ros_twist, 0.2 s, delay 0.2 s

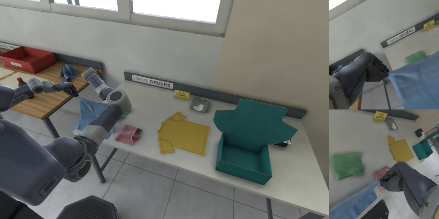R 566 -24 215, -11 18 -98, 52 -83 -21, 0, tips 15 43 125, 21 51 126, 4 47 126, -12 47 121, -28 49 110. L 564 249 214, 27 -26 -93, -96 0 -28, 0, tips 15 -42 125, 22 -52 126, 4 -50 125, -12 -47 122, -28 -49 109. Base. Camera -120 -608 923, 72 23 -66, 33 -94 4

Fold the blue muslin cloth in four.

right_twist: {linear: {x: 0.046, y: -0.003, z: -0.061}, angular: {x: 0.00, y: 0.00, z: 0.00}}
right_gripper: {position: 0.000}
right_thumb: {thumb_x: 0.000, thumb_y: 0.000, thumb_z: 0.000}
right_index: {index_x: 0.000, index_y: 0.000, index_z: 0.000}
right_middle: {middle_x: 0.000, middle_y: 0.000, middle_z: 0.000}
right_ring: {ring_x: 0.000, ring_y: 0.000, ring_z: 0.000}
right_little: {little_x: 0.000, little_y: 0.000, little_z: 0.000}
left_twist: {linear: {x: 0.048, y: 0.000, z: -0.056}, angular: {x: -0.04, y: -0.06, z: -0.02}}
left_gripper: {position: 0.001}
left_thumb: {thumb_x: 0.000, thumb_y: 0.000, thumb_z: 0.000}
left_index: {index_x: 0.000, index_y: 0.000, index_z: 0.000}
left_middle: {middle_x: 0.000, middle_y: 0.000, middle_z: 0.000}
left_ring: {ring_x: 0.000, ring_y: 0.000, ring_z: 0.000}
left_little: {little_x: 0.000, little_y: 0.000, little_z: 0.000}
cmd_vel: {linear: {x: 0.000, y: 0.000}, angular: {z: 0.00}}
